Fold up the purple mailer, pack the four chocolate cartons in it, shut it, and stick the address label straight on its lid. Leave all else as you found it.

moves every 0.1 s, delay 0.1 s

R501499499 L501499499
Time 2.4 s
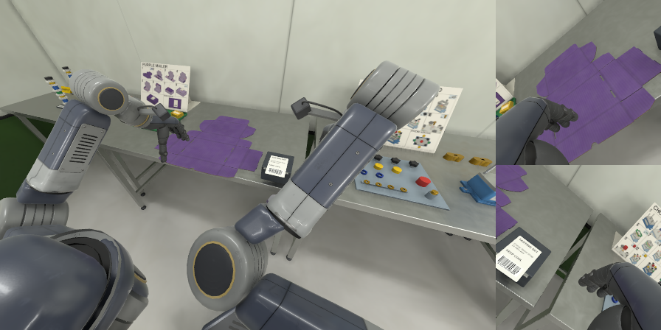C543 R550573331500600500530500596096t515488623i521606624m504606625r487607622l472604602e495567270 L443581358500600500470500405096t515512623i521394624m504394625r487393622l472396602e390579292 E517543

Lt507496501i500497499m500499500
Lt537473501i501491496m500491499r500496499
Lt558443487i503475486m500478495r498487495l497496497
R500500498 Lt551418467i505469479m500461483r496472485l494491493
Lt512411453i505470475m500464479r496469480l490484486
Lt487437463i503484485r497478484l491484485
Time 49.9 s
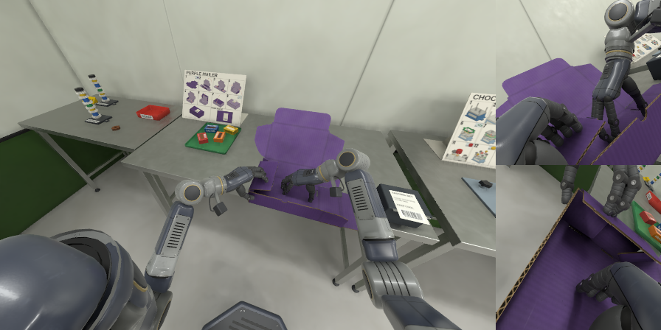C543 R549631348500600502408499540085t515498625i520597627m503599625r487599621l472599605e581615273 L510616344559579519440558446064t517491625i521413626m503411625r488417622l473417610e439636265 E517543

R525459497500501501500t502532496i500484502m500489500
R516455501501504501500t501518495i500482497m500492499r500496500l501497501 Lt499490499i500505500m500508500r500503500l500501500
R508454509504513503500t499472500i501506496m500505500 Li500505500r500504500l500502500
R503453517506521506500t498473502i501506497m500501500r500492500l500494502 Lt499490499i500506500m500508500
R502451525507524507500t499472502i501513499m500506501r500498500l500499501 Lm500508500r500504500l500502500
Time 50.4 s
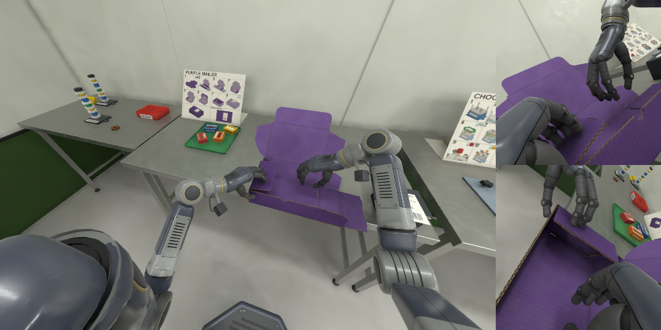C543 R558612348498600503412496548035t516531623i520577626m504585625r488593621l473594607e586608277 L510616344559579519439558446057t517486624i521416626m504412625r487417622l472418609e438636264 E517543

R501451532508524507500t499494500i500501500m500498500r500495500l500496501 Lt499491499m500509499r500504500
R500454538508524507500t500496500i500502500m500501500r500501500l501500500 Lr500504500
R499458541508525506500t500501500r500499500l500499501e496477516 Lt499492499l500501500
R500464543508525506500i500499500m500499500 Lt499495500i500503500m500507500r500504500
R500471544508524506500t500501500i500501500m500499500r500499500 Lt499497500i500502500
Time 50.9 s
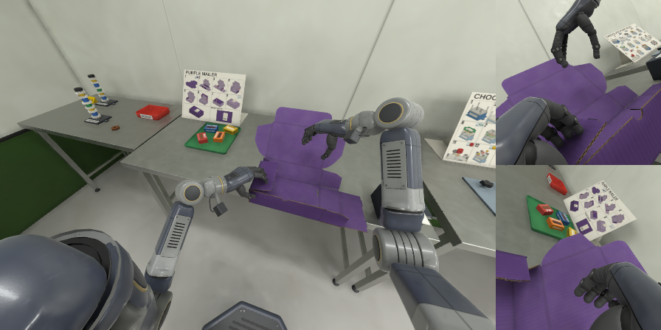C543 R558586367490597520445478580067t515506624i521588626m504588625r488588621l473591609e585597285 L510616344559579519439558446054t517484624i521418626m504414625r487419622l472420609e438636264 E517543

R499481546507522505500t500505500i500498500m500498500l500499500 Lt499499500i500501500m500506500
R499488547507521504500t500501500i500499500m500499500 L500504500498500502500t498500500m500505500
R500493550506519502500t500505500i500497500m500498500 Li500500499
R500497551505516500500t500498500i500499500m500500501 Lt499500500
R502502545504514499500m500501500 Lt499501500
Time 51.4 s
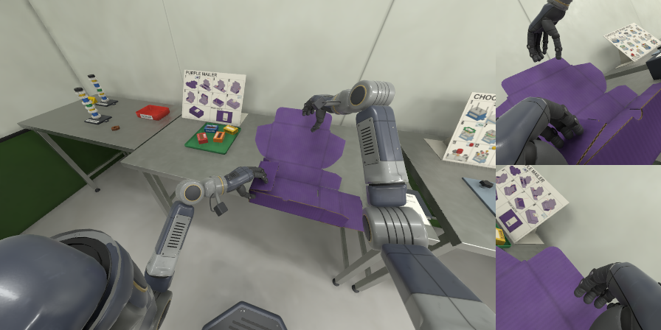C543 R558575394493593535484464592063t515509625i521587626m504586625r488588621l473586610e577586293 L510616344558579519439558446055t516485624i521418625m504414625r487419622l472420609e438636265 E517543

R504508535504511499500i500501500m500501500l499503499 Li500500501
R502517515503507500500
R498523495t500501500r500499500
R496511479502498499500t500505500i500498500m500498500
R493492469503495499500t500502500i500501500r500498500l499503499 Li500499500
